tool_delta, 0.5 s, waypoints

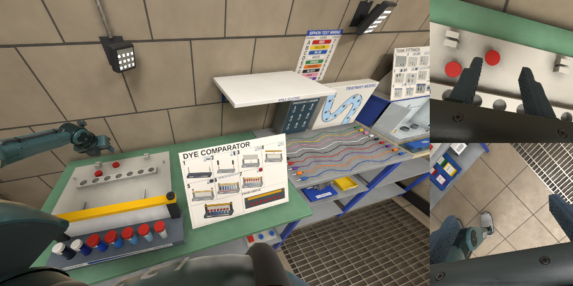R 400 573 -15, 8 94 32, 96 1 -28, 110. L -504 492 528, -14 85 51, 96 -1 28, 46. Base. Head 15 40. Camera 1437, 0 64 76, 100 0 0

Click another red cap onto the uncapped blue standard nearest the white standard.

R500500500 L476494589516501478500 B500500500
